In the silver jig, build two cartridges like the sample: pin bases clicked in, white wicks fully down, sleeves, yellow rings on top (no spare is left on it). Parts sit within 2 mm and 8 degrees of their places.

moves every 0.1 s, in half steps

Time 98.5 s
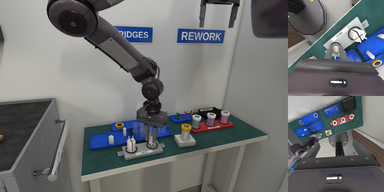C520 R572489421500600500600500508110e630389369 L509598386500600500411500545020e465486343

L503510499
L503510499
L503510499
L503510499
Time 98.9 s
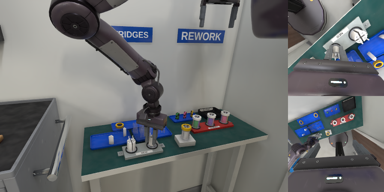C520 R572489421500600500600500508110e630389369 L509601386500600500411500545020e466487343

L503508499
L503506499
hold
hold
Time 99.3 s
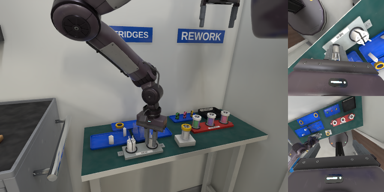C520 R572489421500600500600500508110e630389369 L509603386500600500411500545020e466488343

hold
L503498499500500500508
hold
hold
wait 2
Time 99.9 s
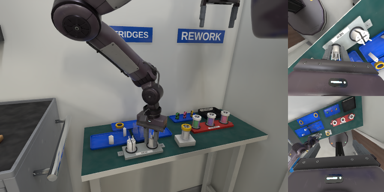C520 R572489421500600500600500508110e630389369 L509603386500600500411500545028e467488343

hold
hold
hold
L499500497
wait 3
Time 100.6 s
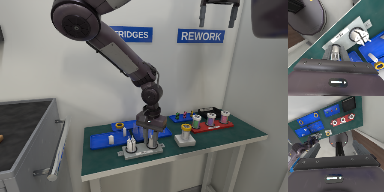C520 R572489422500600500600500508110e630389369 L509603386500600500411500545028e466488343

L501478496
L500456494
L498438493
L492430493500504500500
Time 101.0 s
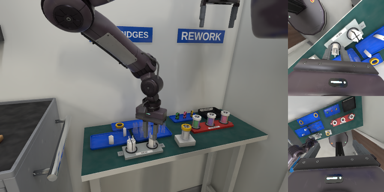C520 R572489422500600500600500508110e630389369 L508592385500600500411500545028e464483341

L478446510500522500500
L462470528500542500500
L447488542500554500500e496482511
L441496547500560500500e499486516
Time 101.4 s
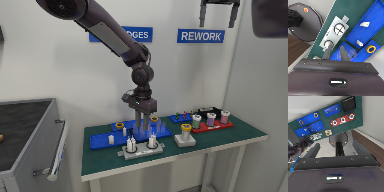C520 R572489421500600500600500508110e630389369 L498587392500600500431500572028e461477341

L443498547500562500500
L443498547500564500500
L444498545500564500500
L444502543502562501500
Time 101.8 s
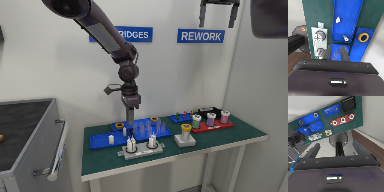C520 R572489421500600500600500508110e630389369 L485587403500600500473501596028e462476344

L452512539502558501500
L463522532502552501500
L473534521500532500500
L484542512
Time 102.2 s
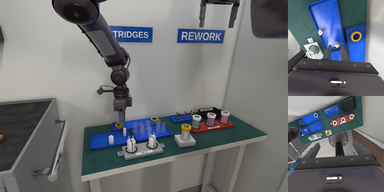C520 R572489422500600500600500508110e630389369 L477593409501600500503500600028e465479349

L494536505
L500522500501500503500
hold
L503500497
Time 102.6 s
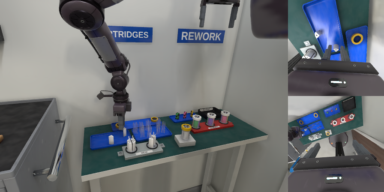C520 R572489421500600500600500508110e630389369 L476598410500600500503500600028e467482352

hold
hold
hold
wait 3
L503496497
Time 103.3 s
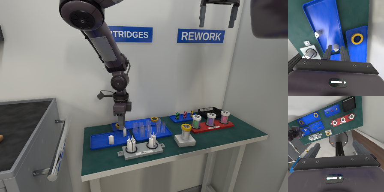C520 R572489422500600500600500508110e630389369 L477598410500600500503500600028e467482352

hold
L503498499
hold
L503500499
L503516499
L503532499
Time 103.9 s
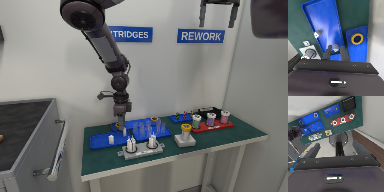C520 R572489421500600500600500508110e630389369 L477600410500600500503500600028e467483352

L503532499
L503522499
L503512499
hold
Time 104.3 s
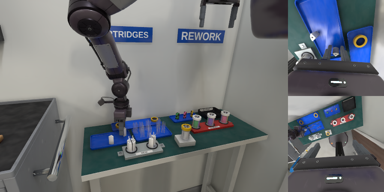C520 R572489422500600500600500508110e630389369 L477605410500600500503500600028e470486354

hold
hold
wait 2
L501496498500500500497
hold
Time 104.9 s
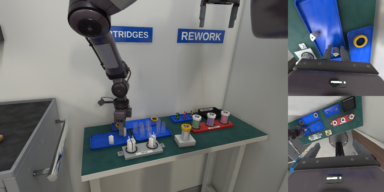C520 R572489422500600500600500508110e630389369 L477605410500600500503500600028e470486354

hold
L503498499
hold
L503498499500500500497
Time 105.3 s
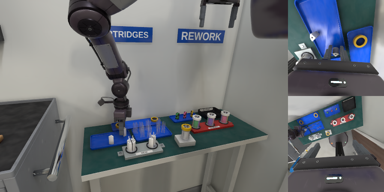C520 R572489421500600500600500508110e630389369 L477605410500600500503500600022e470486354

hold
L501498498500500500497
hold
hold
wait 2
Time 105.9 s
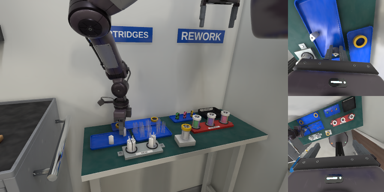C520 R572489421500600500600500508110e630389369 L477605410500600500503500600020e470486354

L503480497
L503460497
L508436496
L514420490500502500500e474456481
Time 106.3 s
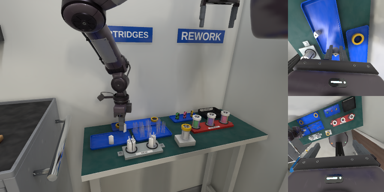C520 R572489422500600500600500508110e630389369 L477597410500600500503500600020e466482351

L532420479500512500500
L554434467500522500500
L570458457500530500500
L578480451500536500500
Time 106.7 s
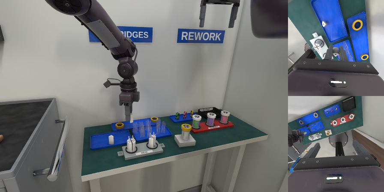C520 R572489421500600500600500508110e630389369 L487583404500600500518499598020e462474346

L579494449500536500500
L573500456500532500500
L559508464500526500500
L544514472500520500500
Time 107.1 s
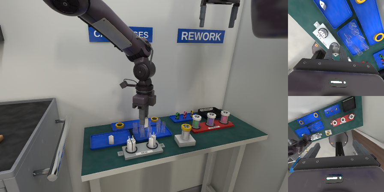C520 R572489421500600500600500508110e630389369 L503583394500600501542499591020e462475345

L524516482
L511516493
L503510497
hold
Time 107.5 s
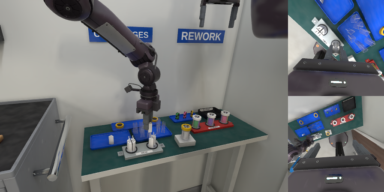C520 R572489422500600500600500508110e630389369 L506587392500600500546500589020e463477346

hold
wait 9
L503500499
L503502499
L503506499
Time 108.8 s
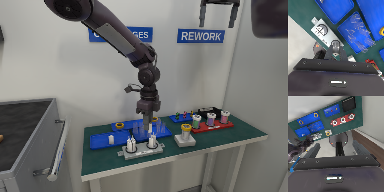C520 R572489421500600500600500508110e630389369 L506587392500600501545499589020e463478346

L503508499
L503508497
L503508497
L503508499
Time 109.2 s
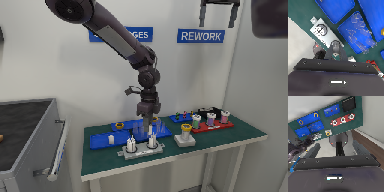C520 R572489422500600500600500508110e630389369 L506590392500600500545500589020e463479346

L501510498
L501510498
L501508498
L501508498
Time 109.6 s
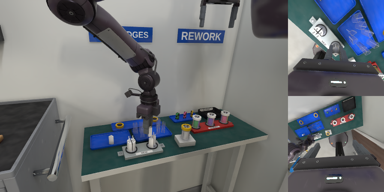C520 R572489421500600500600500508110e630389369 L506592392500600500545499589020e464480347

L501508498
L501510498
L501510498
L503508499
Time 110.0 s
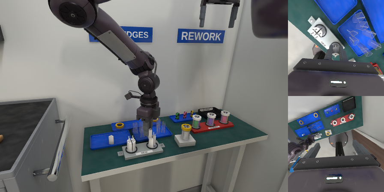C520 R572489422500600500600500508110e630389369 L506594392500600500545499589020e464481347

L503508499
L501510498
L501508498
L501508498
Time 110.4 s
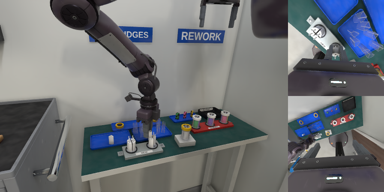C520 R572489421500600500600500508110e630389369 L506597392500600500545499589020e465482347

L501510498
L501510498
L501510498
L501510498
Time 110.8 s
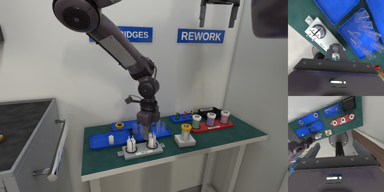C520 R572489422500600500600500508110e630389369 L506599392500600500545499589020e466483348

L501508498
L501508498
L501508498
L501508498
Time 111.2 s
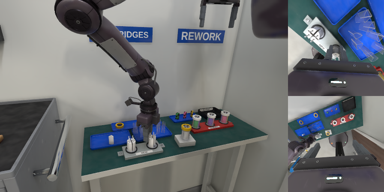C520 R572489421500600500600500508110e630389369 L506601392500600501545499589020e466484348

L501510498
L501508498
hold
hold
L501500498499502502504
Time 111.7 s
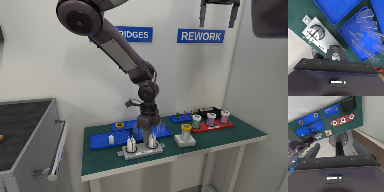C520 R572489422500600500600500508110e630389369 L506603392500600500545499589020e467485349

hold
L501500498500500500500
hold
hold
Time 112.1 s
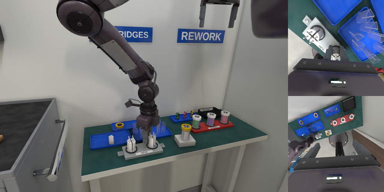C520 R572489422500600500600500508110e630389369 L506603392500600500546500589024e467485349

hold
hold
hold
L500478500
L497456501e488476498
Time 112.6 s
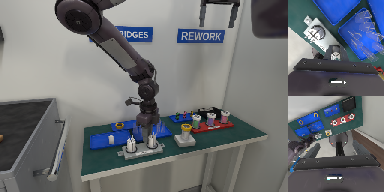C520 R572489422500600500600500508110e630389369 L506600393500600500546500589024e466484348

L495438503e483466495
L489430501500502500503
L473444500500520500500
L454468498500538500500
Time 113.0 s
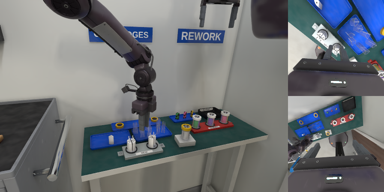C520 R572489421500600500600500508110e630389369 L501587393500600500555500583025e462476345

L438486497500552500500
L430496497500558500500
L428500496500560500500
L430498497500562500500
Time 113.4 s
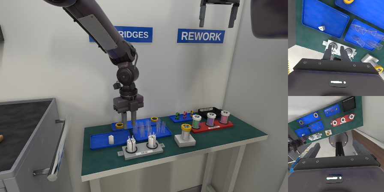C520 R572489422500600500600500508110e630389369 L485587393501600500586499551028e459471340

L432498496499562502500
L435502494499560502500
L445514495500556500500
L453524498500550500500
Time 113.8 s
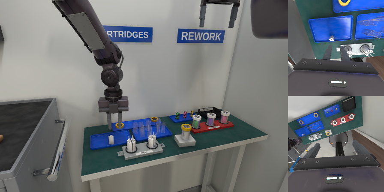C520 R572489421500600500600500508110e630389369 L471589392500600500600500510028e458469337

L467536498500530500500
L482542497
L495532496
L501518498
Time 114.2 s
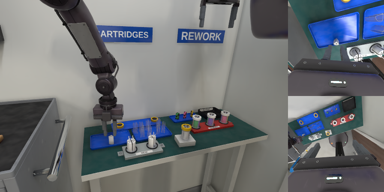C520 R572489422500600500600500508110e630389369 L467597392500600500600500501027e460473340

L503508499
hold
hold
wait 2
L503516499
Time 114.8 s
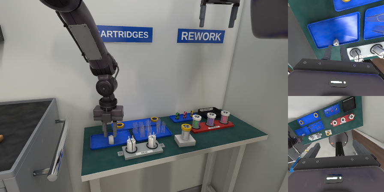C520 R572489421500600500600500508110e630389369 L467598392500600500600500501027e460473341

L501534498
L503534499
L501524498e509512518
L503510499
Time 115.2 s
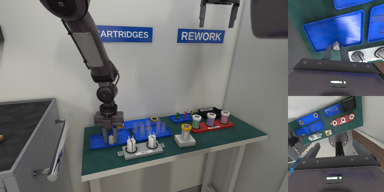C520 R572489422500600500600500508110e630390369 L467605392500600499600500501027e462477344

L503500499
hold
hold
hold
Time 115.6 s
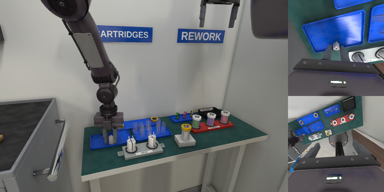C520 R572489421500600500600500508110e630389369 L467605392500600500600500501027e462477344

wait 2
L503498497500500500497
L503498497502500501496
hold
L501498498500500500497
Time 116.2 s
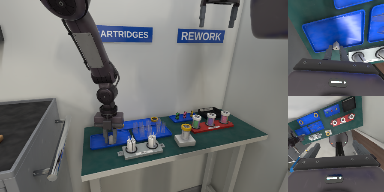C520 R572489422500600500600500508110e630390369 L467605392500600500600500501023e462477344

hold
L503498499500502500497
hold
hold
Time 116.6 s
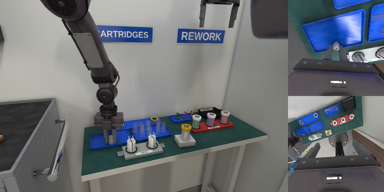C520 R572489422500600500600500508110e630390369 L467605392500600500600500501020e462477344

hold
hold
L501476498
L503452497
L511428497
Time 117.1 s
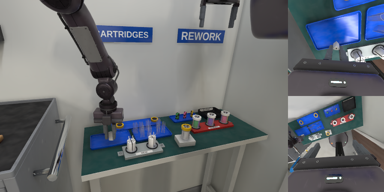C520 R572489422500600500600500508110e630390369 L467598392500600500600500501020e461474342

L522414496500496500500
L539424495500480500500
L557446493500462500500
L576468490500448500500
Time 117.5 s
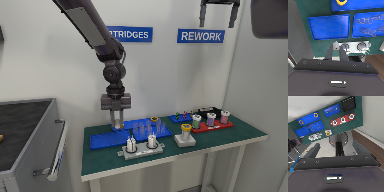C520 R572489421500600500600500508110e630390369 L477584391500600501598500521020e458467336

L589484490500438500500
L598494489500434500500
L602498490500434500500
L604498489500436500500
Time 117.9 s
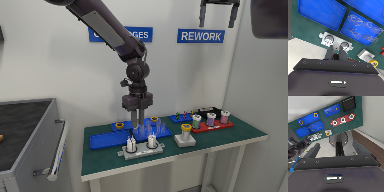C520 R572489422500600500600500508110e630390369 L499583389500600501576500565020e459471339

L600500489500438500500e520530544
L583506488500444500500
L566510491500456500500
L540516494500474500500
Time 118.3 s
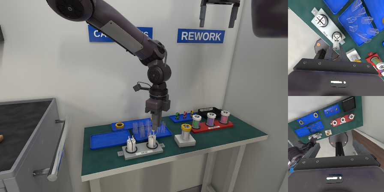C520 R572489422500600500600500508110e630389370 L515584387499600501547500588020e463477347

L515518498
L503512499
hold
hold
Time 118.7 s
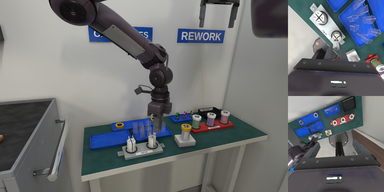C520 R572489421500600500600500508110e630389370 L516587387499600501545500589020e464480348

hold
hold
hold
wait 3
L503500497
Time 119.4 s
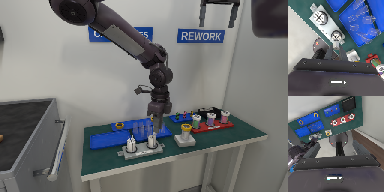C520 R572489422500600500600500508110e630389370 L516587387499600501545500589020e464479348

L503502497
L503506499
L503508499
L503508499
